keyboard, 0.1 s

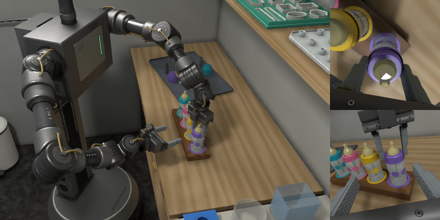R 29 893 1006, 79 20 58, 59 -1 -81, 88. L 151 921 1065, 0 100 0, 60 0 -80, 53. Base. Camera 1855, 0 61 80, 100 -1 0

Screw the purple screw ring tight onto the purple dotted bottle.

L> e12 x9
